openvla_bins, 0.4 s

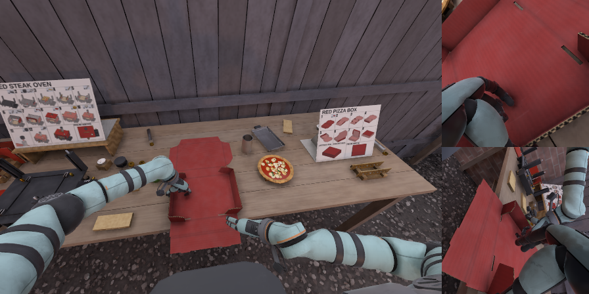R 73 274 570, -5 36 93, -95 -30 7, 81, tips 12 -11 103, 18 89 104, 3 90 105. L -193 218 737, -37 73 57, -88 -8 -47, 39, tips 13 -3 97, 13 -73 98, 5 -37 63. Base. Head -8 44. Camera 696, 0 -71 -71

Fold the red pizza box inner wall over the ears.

129 184 127 178 111 84 255 128 128 128 128 128 128 128 128 128 128 128 128 128 127 128 136 127 128 127 128 126 128 128 128 128 128 128 128 128 128
